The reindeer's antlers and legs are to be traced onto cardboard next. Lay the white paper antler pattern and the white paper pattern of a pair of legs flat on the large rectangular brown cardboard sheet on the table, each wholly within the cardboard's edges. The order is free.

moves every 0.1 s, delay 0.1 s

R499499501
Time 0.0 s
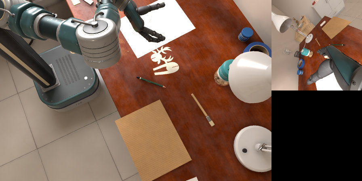C573 R518682366596525508499534406096t515488623i521606624m504606625r487607622l472604602e472628317

Rm500498500
Ri498500500m500481499r500489501l500498501
Ri496500500m500456485r500458494l502476507
Ri495500500m502446462r502437467l506446496
Rm502460457r503451448l507440468
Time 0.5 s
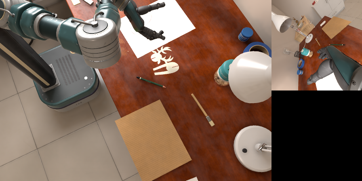C573 R518682366596525508499534406085t515488623i518605624m504571617r487575620l473588608e472628317

Ri498500500m502484470l505463455
Rl501490466
Rm500499494l500500486
Rm500500496r500500495l500501494
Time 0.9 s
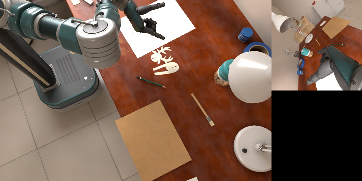C573 R518682366596525508499534406072t515488623i515605624m506544578r490540571l478538564e472628317

Rm500500497
R498500501501500499500r500500498
R498502504503500499500r500500499
R498503507505500499500
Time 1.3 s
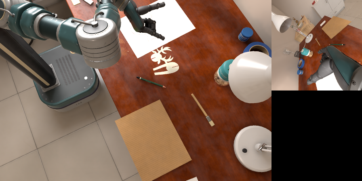C573 R518683366597525508499535406072t515488623i515606624m506544575r490540567l479539560e472628317

R498504510508499498500e502507499
R498505512510499497500e503512498
R497507513512499497500e504514499
R497508516514500497500e505513500
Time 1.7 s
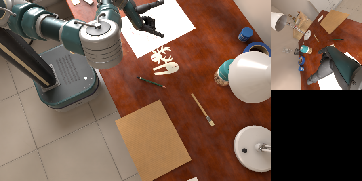C573 R517684370597521511501546411072t515488623i515606624m506544575r490540566l479539560e473631318

R496509518517500497500e505516500
R496511520519500497500e505519500
R495511520522501497500e504519499
R495512521524502497500e504522499
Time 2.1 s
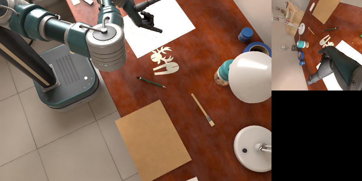C573 R516688378598514515502566424072t515488623i515606624m506544575r490540566l479539560e475637319

R494511521526503498500e503524498
R493512521527504498500e504525498
R492512521529505499500e502528498
R492513521531506500500e501530497
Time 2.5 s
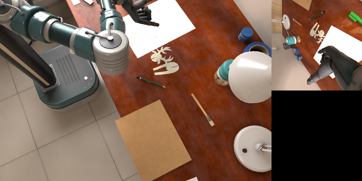C573 R514693386599506513501588453072t515488623i515606624m506544575r490540566l479539560e477646319

R493513519533507501500e498532495
R493511517534509501500e496530494
R493513516535511502500e495534494
R493510514536513503500e493532493
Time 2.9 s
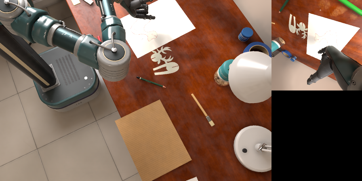C573 R512698393600503503497600497072t515488623i515606624m506544575r490540566l479539560e478658319

R494512512536514504500e491533492
R495510510537515504500e489531490
R496509507537517505500e488529489
R497508504537518505500e485530488
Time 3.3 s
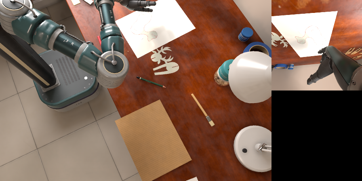C573 R510704397598514483497585552072t515488623i515606624m506544575r490540566l479539560e474674316

R499507501537519505500e482530486
R500507498537519506500e480527485
R502506495536520506500e479524484
R503505493535520505500e477523484
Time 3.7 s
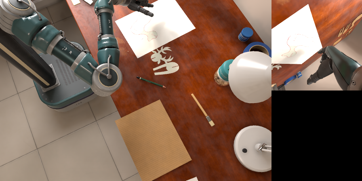C573 R510707396590532471508554584072t515488623i515606624m506544575r490540566l479539560e468682312

R505505490534521505500e476521483
R505504487534520504500e475517483
R507502484533520504500e474516482
R507500482531520503500e474514482
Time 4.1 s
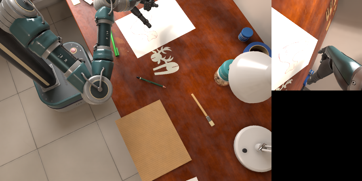C573 R512710391578553467532512594072t515488623i515606624m506544575r490540566l479539560e459691306

R507499480530519502500e473511483
R507498478528518501500e473508483
R507497476527518501500e474505483
R508496475525517500500e476503484
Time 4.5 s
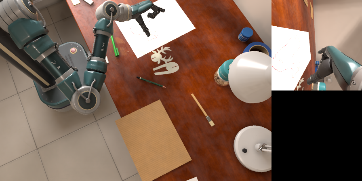C573 R515710383568568473555477580072t515488623i515606624m506544575r490540566l479539560e449696299

R508495475524515499500
R507494476522514498500
R505492476521513497500
R504491477520512497500e478497487
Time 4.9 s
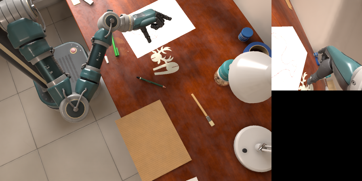C573 R518708374564575483569454556072t515488623i515606624m506544575r490540566l479539560e440696293

R504491477518510497500e480493486
R504490479516509497500e484492488
R503491480515508497500e484494489
R502489482513507496500e485494491
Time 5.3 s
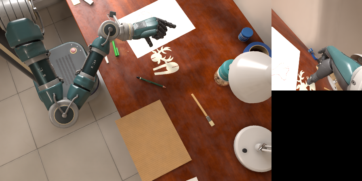C573 R520705365565576494573440533072t515488623i515606624m506544575r490540566l479539560e432695288

R502490484512506496500e486494491
R501490487510505497500e488494493
R501492488509504497500e489494493
R500492490508503497500e490494494
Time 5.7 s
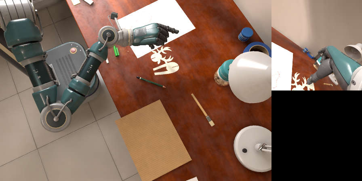C573 R521700358569573501572432515072t515488623i515606624m506544575r490540566l479539560e426692284

R500493491507502498500e492495495
R500493494505502498500e494496496
R500495495504502498500e495497497
R499496497503501499500
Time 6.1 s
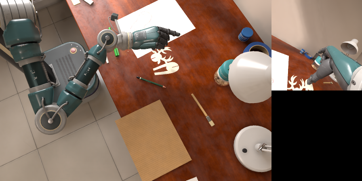C573 R522698356570571505570429508072t515488623i515606624m506544575r490540566l479539560e424690282

hold
R499499500
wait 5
R498499501
hold
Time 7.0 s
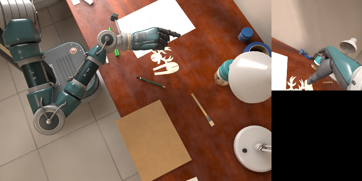C573 R522698355571571506570429506072t515488623i515606624m506544575r490540566l479539560e423689282

hold
R499499501
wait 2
R499506501t500505501i500496501
R499514501t500510502i500490502
R499520501t500512501i500489501e493511504
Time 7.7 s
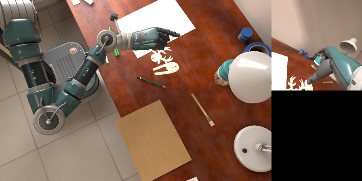C573 R521698355571570506570429506070t515489623i515604624m506544575r490540566l479539560e422690282

R499520501t500513500i500487500e493511504
R499520501t500510500i500489500e492512504
R499519501t500511500i500488500e492513505
R500518501t500512500i500488500e493512505
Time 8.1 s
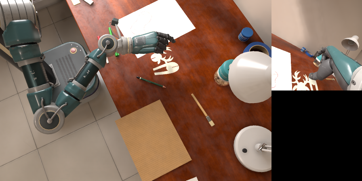C573 R521706355571571506570429506046t515505625i515588625m506544575r490540566l479539560e420695284

R499518501t500511500i500488500e493511505
R499517500t500509500i500488500e493510505
R499515500t500509500i500488500e493509505
R499509501t500509500i500495500e496505503
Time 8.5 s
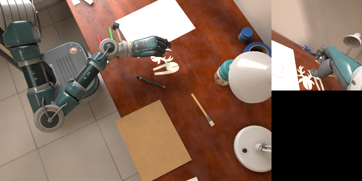C573 R521714355571570506570429506023t515519625i516571626m506544574r490540566l479539560e417700286

Rt500503500e498502501
Rt501507498i501490498m500500499r500501499l500500499
Rt500502500i500497500m500499500r500501500l501500500
Rt500505499i500496499m500500499
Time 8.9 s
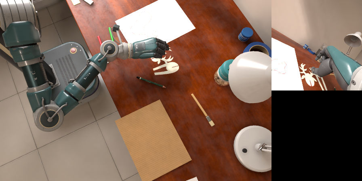C573 R521716355571571506570429506014t515526624i516565625m506544574r490540566l479539560e416701287

R499504500t499499501i499503501m500500501
R498513500t499501500
R497520499
R497519500t500501500e490511506
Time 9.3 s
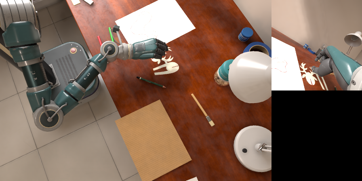C573 R521718355571571506570429506011t515528624i516564626m506543575r490541566l479539560e415702287

R495513497500501500500e490506503
R492506493500502500500e488501499
R483503487e478495494
R473501482500500500500t499494501e466488489
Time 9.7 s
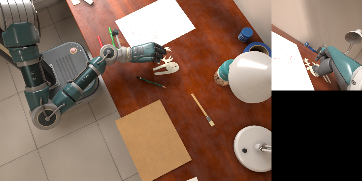C573 R519724354571570506570429506006t516533623i515564626m506543575r490541566l479539560e411705289

R464501480500496500500m500500499
R459501480499492501500t499492502
R457501483499487501500t498491502
R456501486500483501500t498490502
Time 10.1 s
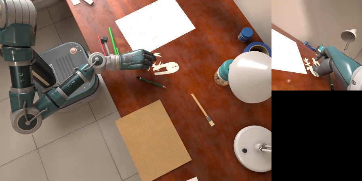C573 R505724345570571510570430511006t516533623i515564626m506544574r490541566l479539560e389696283

R456502488500481501500t498490502
R456502488499480501500t499489502
R457502486499480501500t499488502
R457503483500482501500t499488502e449502530
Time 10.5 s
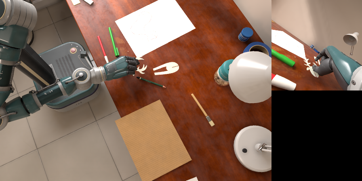C573 R490723342565571525566430526006t515533624i515564626m506544574r490541566l479539560e370692286

R459503479500488501500t499487502e453506535
R461502475t499486502e457509539
R467502474499500501500t500485502e463510539
R474503476500504501500e472508534
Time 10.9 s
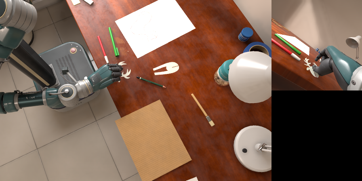C573 R473723334560572536561430537007t515532624i515564626m506544574r490541566l479539560e351693299

R484501483500504501500t499484503e483503522
R493498492e492498508
R499494499t498484502e498495498
R501490501e500493495
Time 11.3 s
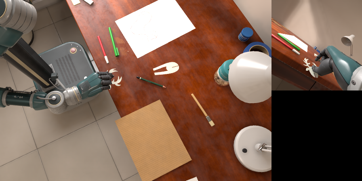C573 R466723327561572534563431534009t516530625i515564626m506544574r490541566l479539560e343694309

R499490499501499498500e498500502
R494494496504498494500
R489498493509496490500t501507499
R486500490512495488500t501512499
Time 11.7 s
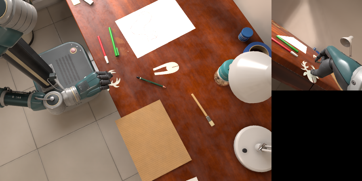C573 R465719326562570536561428534023t514516626i515564626m506544574r490541566l479539560e342694310

R484501489513494486500
R484501488513494486500t500506499
R484501489513493486500
R484501489513493486500
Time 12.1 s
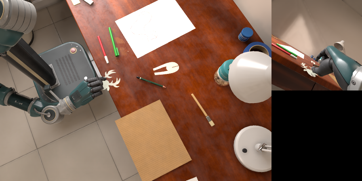C573 R458719321571547553542412522011t515528624i515564626m506544574r490541566l479539560e344708323

R486506490513494486500e515518504
R488515491514495486500e518520504
R495523496513497488500
R502527502512499491500
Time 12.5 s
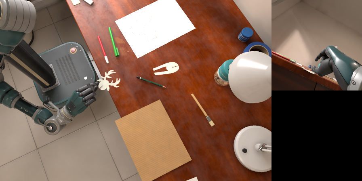C573 R453720318573525564525404510010t515529624i515564626m506544574r490541566l479539560e348713325

R509522509508499495500
R514512513504499498500
R513503513
R508500508
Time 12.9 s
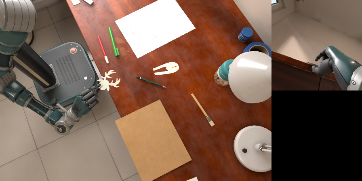C573 R455728320574510567516401498010t515529624i515564626m506544574r490541566l479539560e356721328

hold
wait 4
R501500501
hold
hold
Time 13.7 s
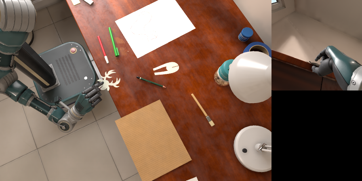C573 R457728322574511567516401498010t515529624i515564626m506544574r490541566l479539560e356721328

hold
R497500499t500504500i500494500
R495499498
Ri501493499
R498500500t500504500i501493499
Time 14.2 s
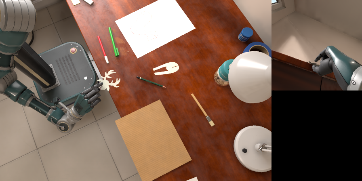C573 R456728321574511567516401498004t515532624i516559626m506543574r490541566l479539560e356721328

Rt500504500i501495500
R500500501t500504500i500496500
Rt500504500i500496500
Rt500504500
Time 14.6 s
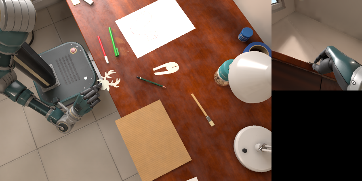C573 R456728321574510567516401498000t515536624i516553626m506543574r490541566l479539560e356721328

R500498501t500504500
R500495501t500505500i501495499
R500486501t500506500
R501477501t500507499
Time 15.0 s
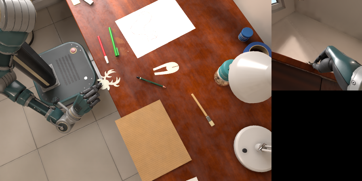C573 R456727321574511567516401498000t515539625i517552626m506543574r490541566l479539560e355720328

R500468501t500505498i500496499
R501464502t500505498i500494498m500500499r500500498l500500498e492493499
R508467505m500500498r500500497e497497499
R515474508m500500497e503501497
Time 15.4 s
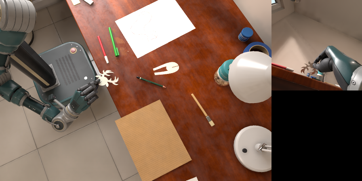C573 R456714321574511567516401498000t515539625i516552626m506543573r490541565l479539559e352717327

R513485507l500501498e504501496
Rr500500499
hold
hold
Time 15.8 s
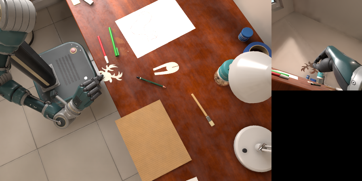C573 R460709323574511567516401498000t515539625i516552626m506543571r490541563l479540557e352717326

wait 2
Rm500500499
hold
R504500498500502500500
R512498492500505500500
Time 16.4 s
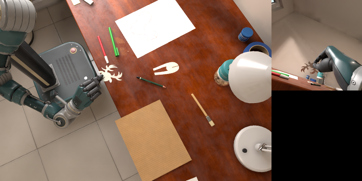C573 R460709323574511567516401498000t515539625i516552626m506544570r490541563l479540556e352717326

R523497483500509501500
R532496475499513501500
R536496467499516502500
R536496462499518502500
